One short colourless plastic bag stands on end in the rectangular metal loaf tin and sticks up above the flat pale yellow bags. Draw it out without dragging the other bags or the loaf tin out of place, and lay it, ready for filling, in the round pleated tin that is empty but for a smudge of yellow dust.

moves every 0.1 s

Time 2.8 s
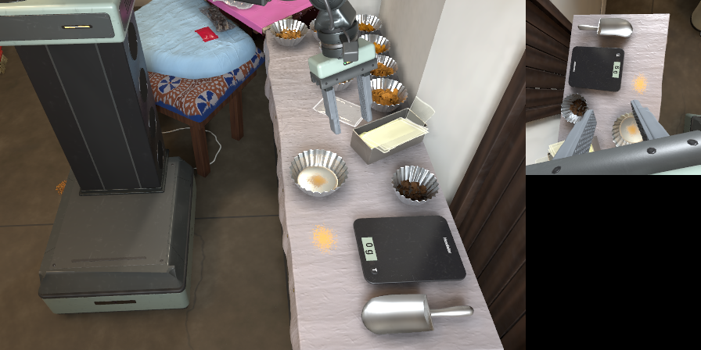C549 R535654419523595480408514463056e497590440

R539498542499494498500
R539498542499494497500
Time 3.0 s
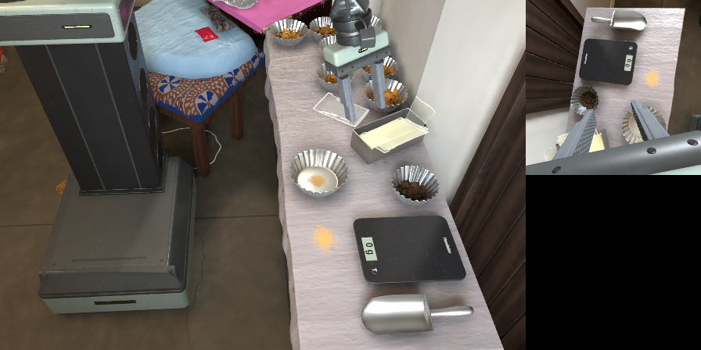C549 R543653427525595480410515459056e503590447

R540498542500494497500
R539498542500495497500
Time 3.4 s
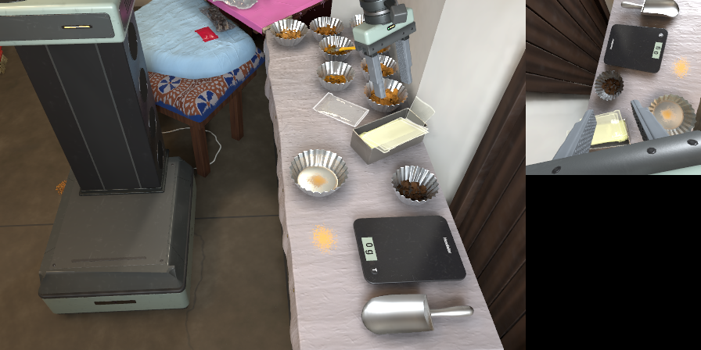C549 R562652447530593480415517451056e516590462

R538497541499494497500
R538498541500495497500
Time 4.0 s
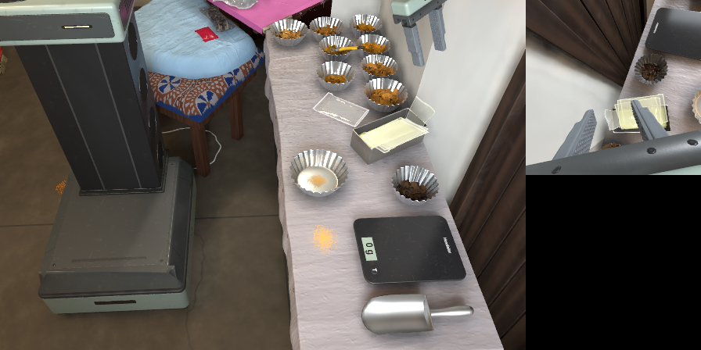C549 R587651473537591482421521442056e536590483

R534498536500495498500
R527498530500496498500
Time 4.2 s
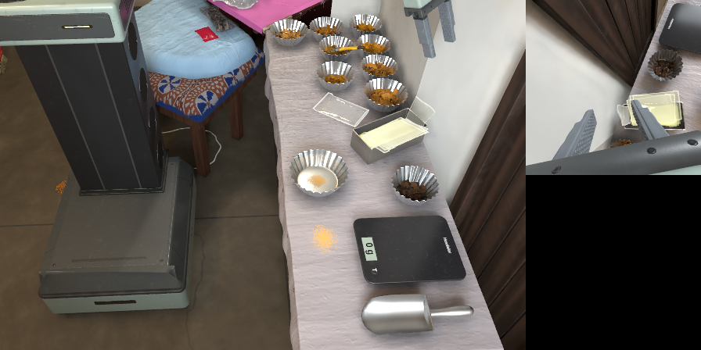C549 R593651480538591483424521439056e542590489

R520498522500497498500
R513498514
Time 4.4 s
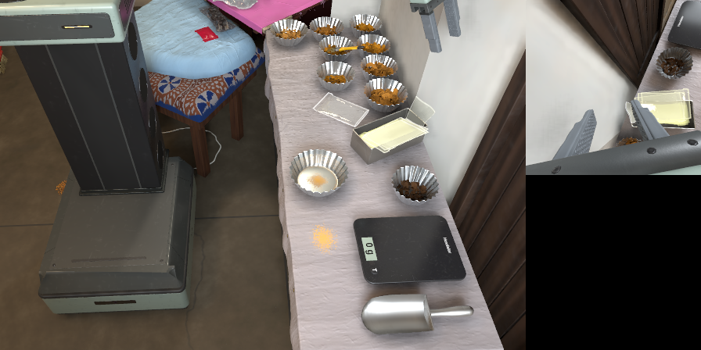C549 R597650484540590484425522438056e546590493

R506499505500499499500
hold
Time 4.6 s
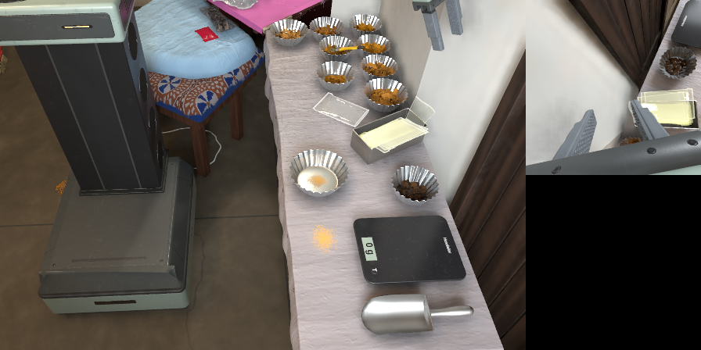C549 R598650485540590484425522437056e547590495

hold
hold
R500501500
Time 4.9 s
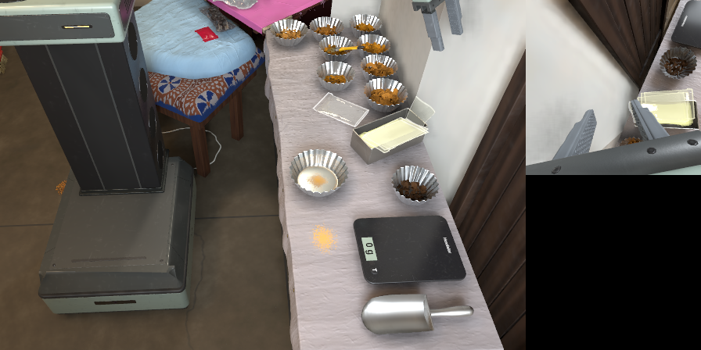C549 R598650485540590484425522437056e546590494

R500505500e500505500
R500511500e500511500
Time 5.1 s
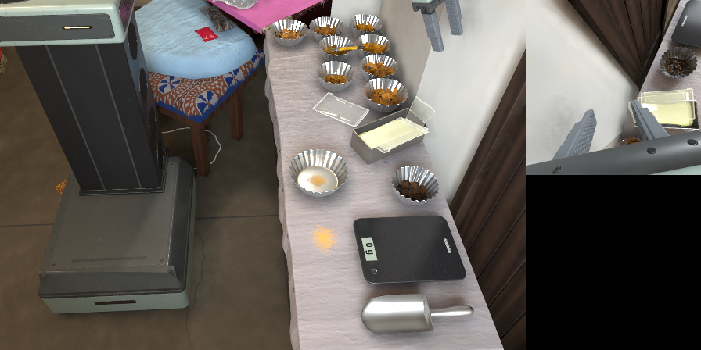C549 R598651485540590484425522437056e546591494

R500517500e500517500
R499522500e501521500
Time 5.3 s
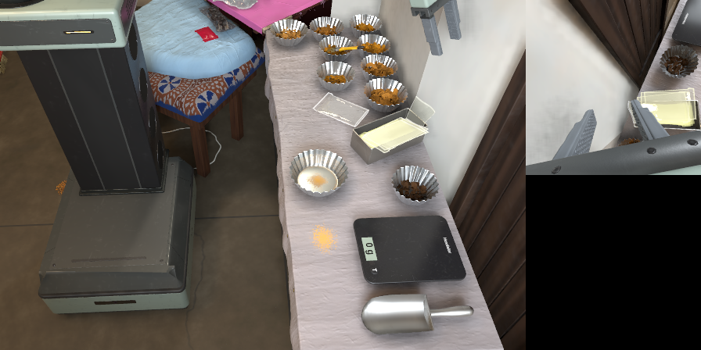C549 R598654485540590484425522437056e546594494

R499526500e502523499
R500530500e505523498
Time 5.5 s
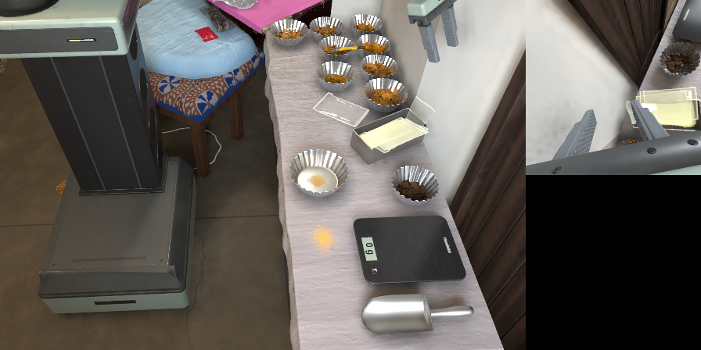C549 R598658485540590484425522437056e546599494

R501528500e504523499
R500528500e502523499
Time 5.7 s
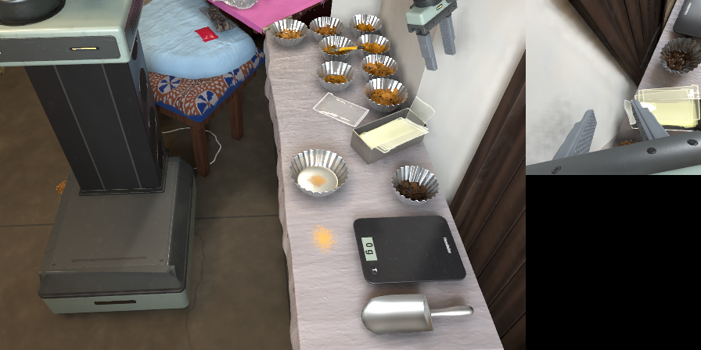C549 R598665485539591484425521437056e547604494

R499527500e500523500
R500528499e501523499
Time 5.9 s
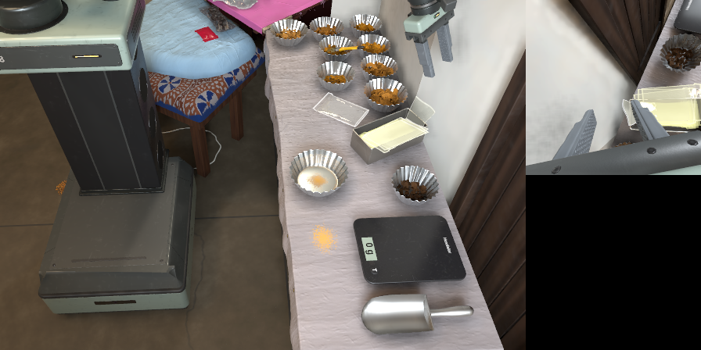C549 R598670485539591484425521437056e547609494

R500528500e501523500
R500527500e501523500
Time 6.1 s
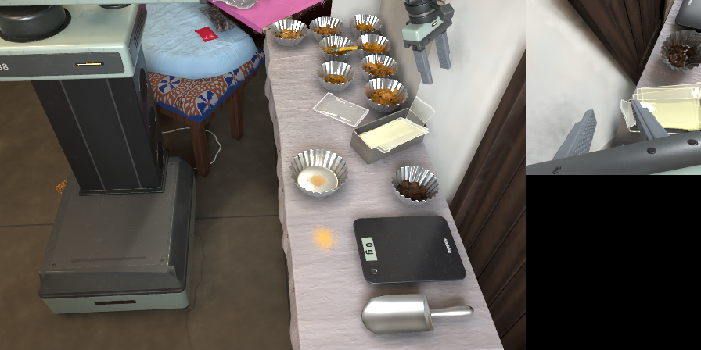C549 R598675485539591484425521437056e547614494

R500528500e501523500
R500527500e501523500
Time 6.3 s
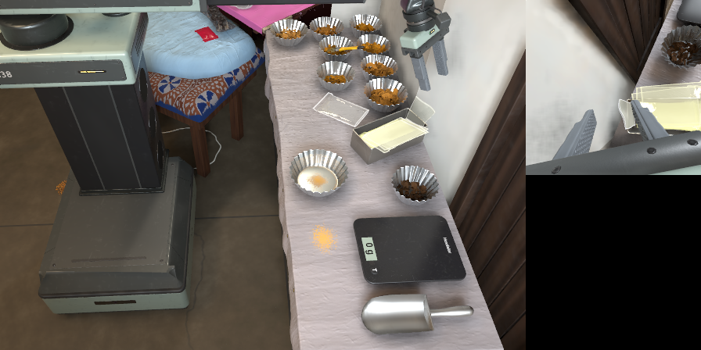C549 R598680485539591484425521437056e547619494

R500528500e501523500
R500527500e501522500
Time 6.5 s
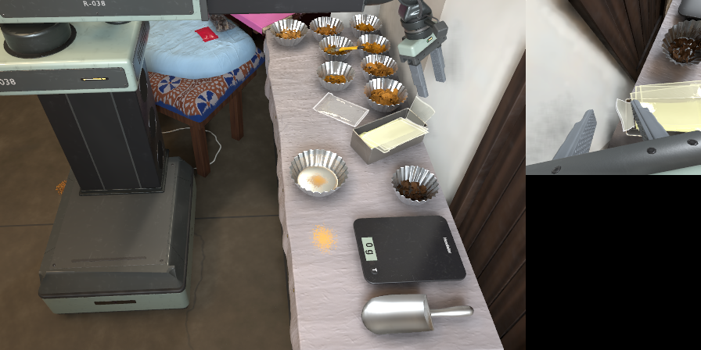C549 R598684485539591484425521437056e547624494

R500527500e501523500
R500528500e501523500
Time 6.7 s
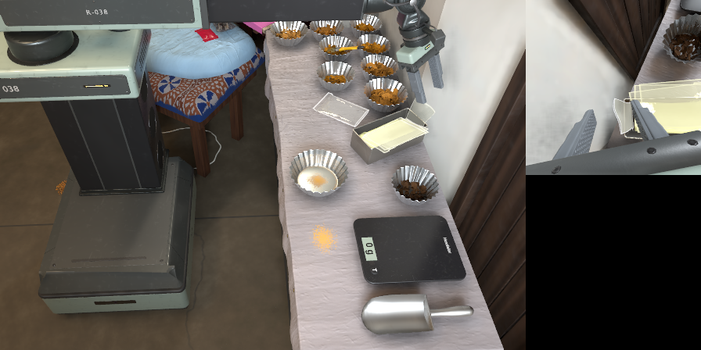C549 R598690485539591484425521437056e547629494

R500527500e501523500
R500525500e499523500
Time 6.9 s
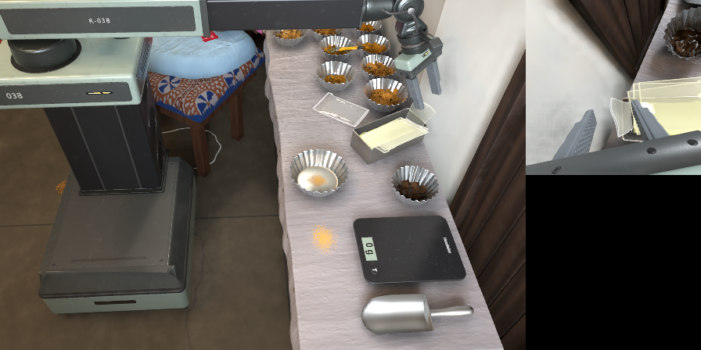C549 R598695485539591484425521437056e547634494

R500522500e497523501
R500516500e497518501
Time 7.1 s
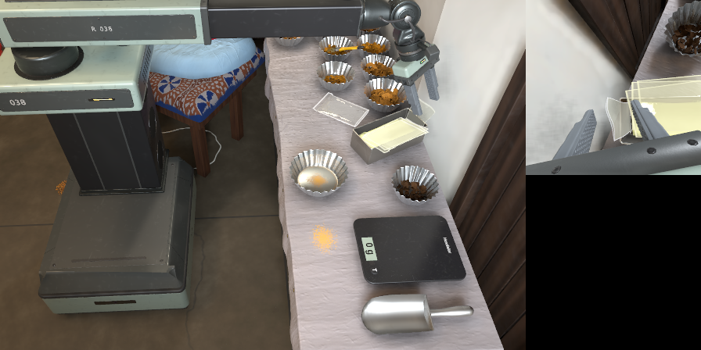C549 R598700485540590484425522437056e547639494

R500509500e499510500
hold
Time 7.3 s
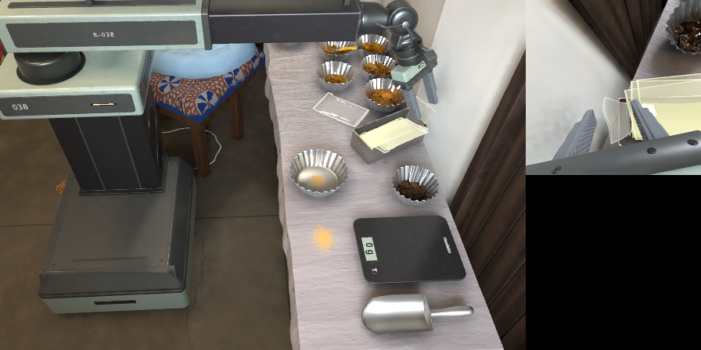C549 R598702485540590484425522437056e546641494

hold
hold
hold
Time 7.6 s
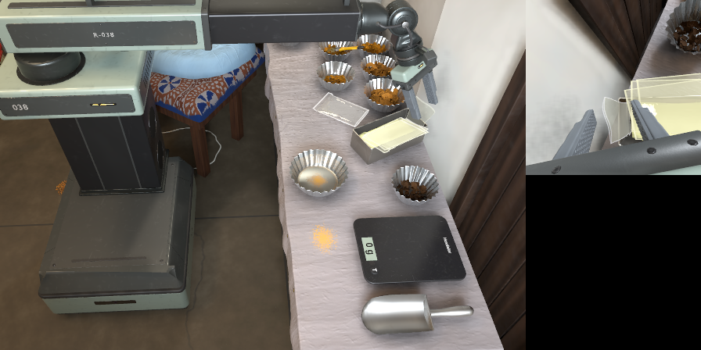C549 R598702485540590484425522437056e546641494

R499500503500500500460
R498500506500500500460
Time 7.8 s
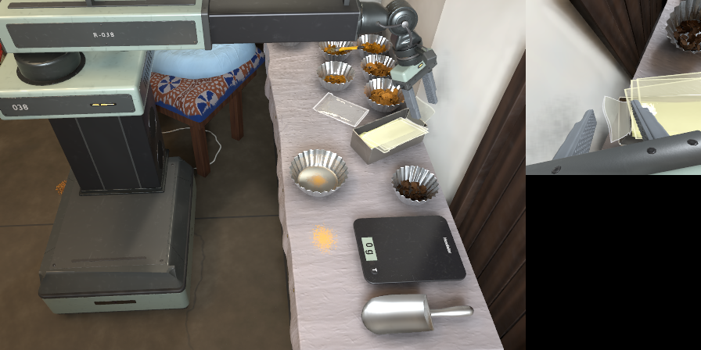C549 R598702485540590484425522437056e546641495

R498500505500500500460
hold
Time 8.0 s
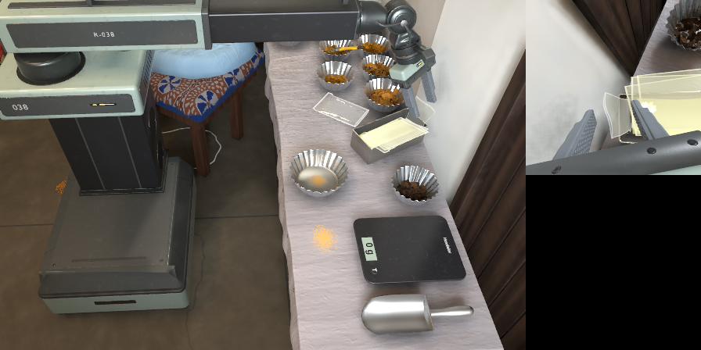C549 R597702486540590484425522437052e546641496

R500500501
R500500501500500500472
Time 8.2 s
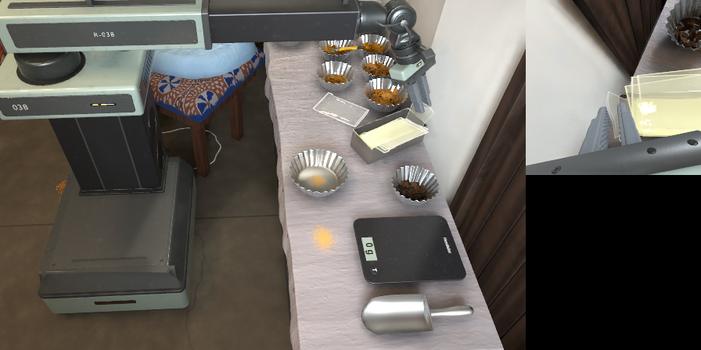C549 R597702487540590484425522437016e546641496

hold
hold
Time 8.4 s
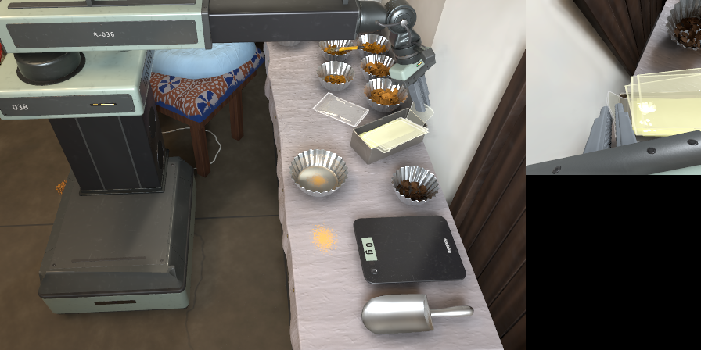C549 R597702487540590484425522437006e546641496

hold
hold
hold
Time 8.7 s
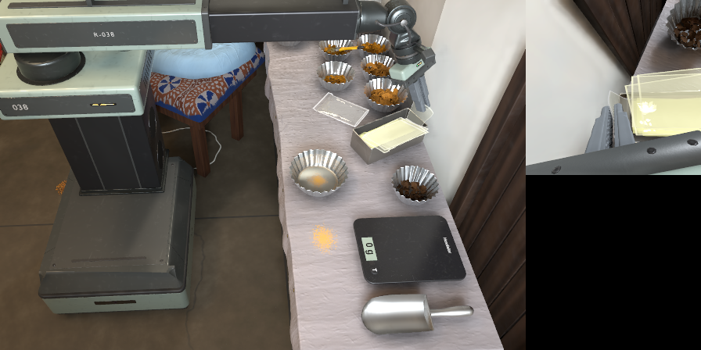C549 R597702487540590484425522437006e546641496

R500499500500500500497
hold
